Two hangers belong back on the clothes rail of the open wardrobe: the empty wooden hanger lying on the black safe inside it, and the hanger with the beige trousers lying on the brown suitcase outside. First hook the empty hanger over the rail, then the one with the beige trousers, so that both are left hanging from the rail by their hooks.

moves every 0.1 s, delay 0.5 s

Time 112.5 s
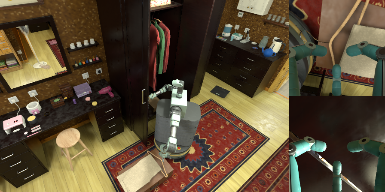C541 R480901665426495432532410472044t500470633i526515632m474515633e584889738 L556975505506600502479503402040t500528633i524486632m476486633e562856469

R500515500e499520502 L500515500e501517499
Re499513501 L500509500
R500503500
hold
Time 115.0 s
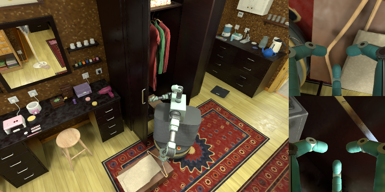C541 R474934696407535488471410468038t500473632i523514632m477514632e595921728 L556996505506600502479503402040t500528633i524486632m476486633e562876470

R493517550496512466500t500502499i497499499m503499499 L501508501
R493516548496510466500t500499500i501501501m499501501 L501508501
R494515545496508466500t500502499i497499499m503499499 L500507500
R494514542496507468500t500505498i494496497m506496497 L500506500
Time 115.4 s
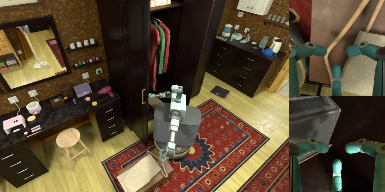C541 R471942713422562506438424482034t500474633i522513632m478513632e585916730 L556998505505600502479503402040t500528633i524486632m476486633e562878471

R495511535497505472500t500501500i499499500m501499500 L500505500
R496509528497504477500t500499502i502501502m498501502 L500504500
R498505519498502484500t500498502
R500503512499502490500 L500501500
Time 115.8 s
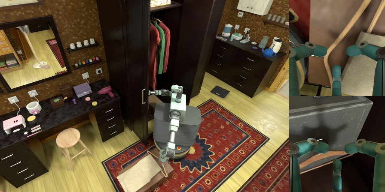C541 R470949729450586511414450494032t500475632i521512631m479512632e570908732 L556999506505600502479503402040t500528633i524486632m476486633e562881471

hold
hold
hold
hold
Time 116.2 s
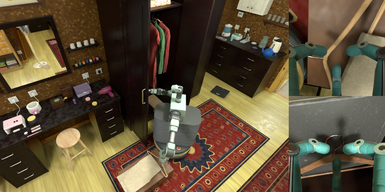C541 R468953740477597510403477500029t500476632i519511632m481511632e553900728 L556999505505600502479503402040t500528633i524486632m476486633e562882472

R499503499500500499500 L501503500
R498509498499499499500 L500508500
R496517496499499498500 L500516499500501500500
R494523495498499497500 L499522499
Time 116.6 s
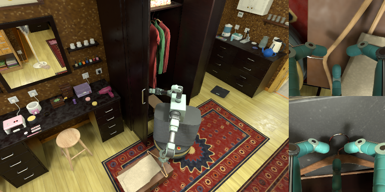C541 R469954742484598510401484501031t500476633i521512632m479512633e548897725 L556999505505600502479503402040t500528633i524486632m476486633e562883472

R494527494498499497500 L499526499
R494527495498499497500 L499527499499501500500
R497525496 L500526500
R498522498 L500524500
R500519499 L500521500t500501500
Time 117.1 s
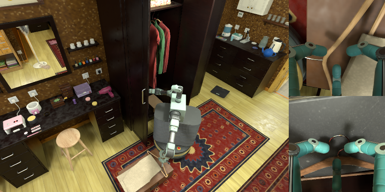C541 R468956741485598509401485501031t500476633i521512632m479512633e546897724 L556999505505600502479503402040t500528633i524486632m476486633e562884473

R501515499 L500517500
R501509500 L500511500
Lt500501500
R501502500
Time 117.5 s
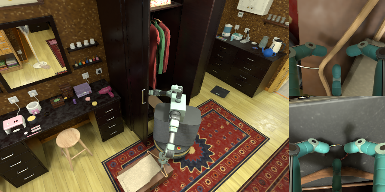C541 R466964740488599507401488500032t500476633i521512632m479512633e541898718 L555999505505600502478503402040t500528633i524486632m476486633e562891475

Rt500500501
Rt500502500i497498499m503498499 L500499500t500497499i496503498m504503498
Rt500504499i494496497m506496497 Lt500493497i491506495m509506495
Rt500506498i491495495m509495495 Lt500489495i486508492m514508492
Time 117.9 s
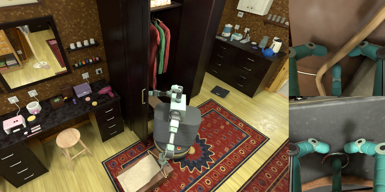C541 R466970739488599507401488500032t500476633i521512632m479512633e539898716 L556999505505600501478502402040t500528633i524486632m476486633e562897478

Rt500499502i501501501m499501501 Lt500491496i489506494m511506494
Rt500496503 L500499500t500504503i505497504m494497504
Rt500494504 Lt500507504i508496505m489494507
Rt500500503i497499501m503498501 Lt500502504i505498504m494496506
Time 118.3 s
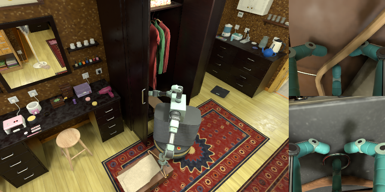C541 R466970739489599507401489500030t500477631i520512632m480512632e539898715 L555999505505600501478502402040t500528632i524486632m476486632e562897478

Rt500509502i491495500m509495500 Lt500489501m498499502
Rt500504499i494496496m506496496 Lt500494498i494503497m505503497
Rt500511494i486492489m514492489 Lt500489493i484509490m515509490
Rt500516489i479488481m521488481 Lt500488490i478513484m521512485
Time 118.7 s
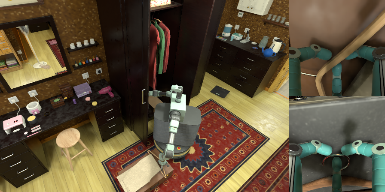C541 R466970739488599507401488500023t500481630i517510631m483510631e539898715 L555999505505600501478502403021t500520630i517490629m486492627e562897478

Rt500516489i480489483m520489483 Lt500489493i483510489m516509490
Rt500511494i484492488m517490487 Lt500495497i490506494m506503498
Ri485493488 Lt500494497i488506494m507502498
Rt500507496i488495490m515492489 Lt500492495i485508491m509503495
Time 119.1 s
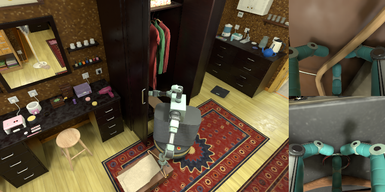C541 R466970739488599507401488500012t500486632i512507632m488507632e539898715 L555999505505600501478502402027t500517633i521488633m480488632e562897478

Rt500505497i491497493m512494492 Lt500490493i483509488m512505492
Rt500503499i493499495m509496494 Lt500489492i481510486m513506490
Rt500501500i496501497m506497496 Lt500489491i480511485m514506489
Rt500498501i499503499m503499498
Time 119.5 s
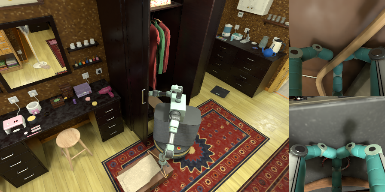C541 R466971739488599507401488500001t500492628i507502628m491505628e539898715 L556999505505600501478502403011t500514629i515492629m490496626e562897478

Rt500496502i501504501m501500500
hold
Rt500499501i499503500m501499499 Lt500490496i486508490m514507491
Rt500501500i500501500m500499500 Lt500493498i490505494m510505495
